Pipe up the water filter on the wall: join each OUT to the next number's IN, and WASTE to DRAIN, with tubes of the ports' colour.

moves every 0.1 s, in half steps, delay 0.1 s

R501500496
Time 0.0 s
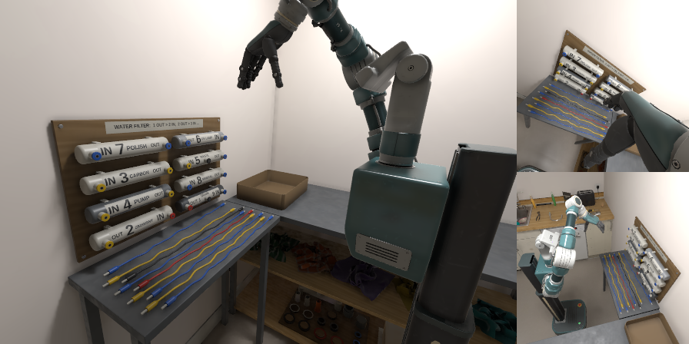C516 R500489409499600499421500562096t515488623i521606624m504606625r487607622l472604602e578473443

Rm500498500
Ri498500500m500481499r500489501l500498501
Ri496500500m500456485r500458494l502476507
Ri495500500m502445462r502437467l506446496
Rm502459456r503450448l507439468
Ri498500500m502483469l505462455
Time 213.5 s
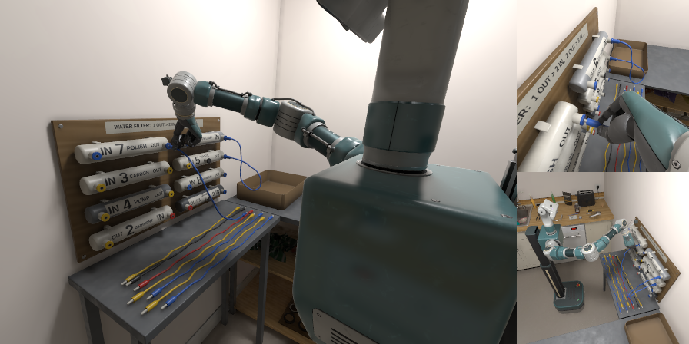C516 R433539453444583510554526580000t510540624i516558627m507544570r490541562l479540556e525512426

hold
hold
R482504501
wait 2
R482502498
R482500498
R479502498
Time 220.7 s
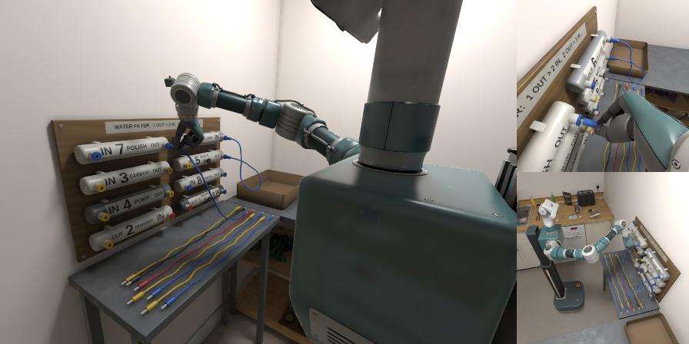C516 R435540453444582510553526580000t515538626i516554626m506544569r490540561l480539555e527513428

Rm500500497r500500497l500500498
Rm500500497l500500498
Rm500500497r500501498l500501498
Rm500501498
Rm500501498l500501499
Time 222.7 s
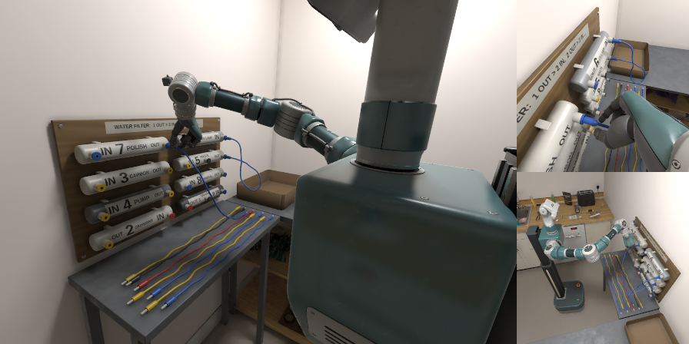C516 R434538453444582510552526581008t515531624i515563625m506544571r490540563l479539557e527512427

R527474482503480500500t500499500i500501500m500500502r500500502
R522478476504474501500r500500502l500500501
R515482469506470503500m500500502r500500502
R508490462506466506500
R505498456507464507500m500499501
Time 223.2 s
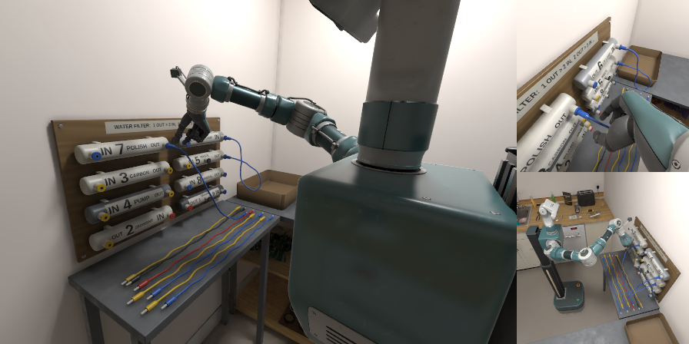C516 R439533447441581501533523591012t515528624i515566625m507544574r490540566l479539560e537511431

R498514455506462506500e534516515
R492530455504460504500e527520513
R487548454503460503500e521530513
R484558457504462501500
R480568459503462500500
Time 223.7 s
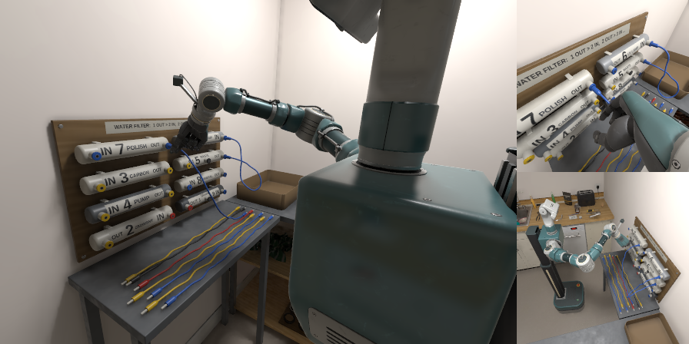C516 R437542434441579481494519598011t515528624i515565625m507543574r490540566l479539560e545518435

R477576459504462499500
R475584460504462499500
R474588461506460500500e497540506
R474592461506462500500
R474594461506462500500
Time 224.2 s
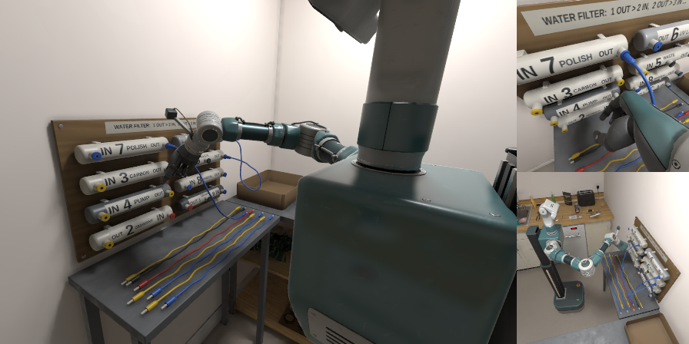C516 R431563425451581467463515592011t515528624i515565625m507543574r490540566l479539560e544526437

R472598463506462500500
R472598466507462502500e479544495
R474596464507462502500
R474596461508462503500
R474594464507464504500
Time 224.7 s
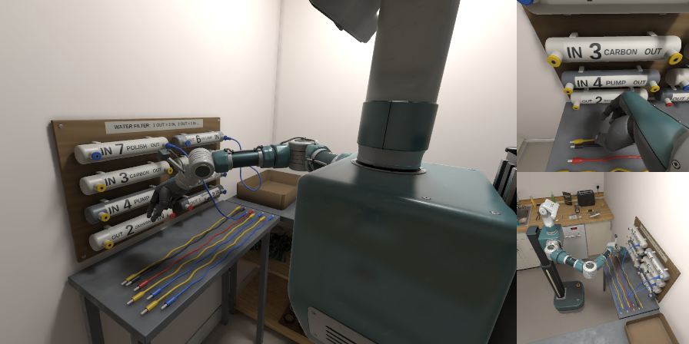C516 R424589415465583457433510574011t515528624i515565625m507543574r490540566l479539560e539538436

R477588467507466504500e469542485
R481574471506470506500e469532485
R485560476504474504500
R488544481503480503500
R490532484503484503500
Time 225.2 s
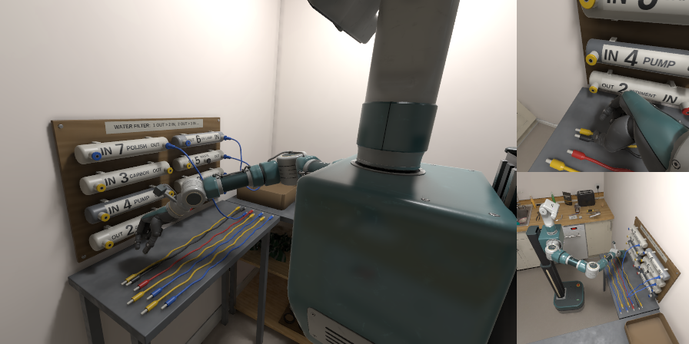C516 R418610408476584452415505552011t515528624i515565625m507543574r490540566l479539560e531549432

R496516490
R500504494
R501498496500500500500
hold
hold
R500510503503500506500
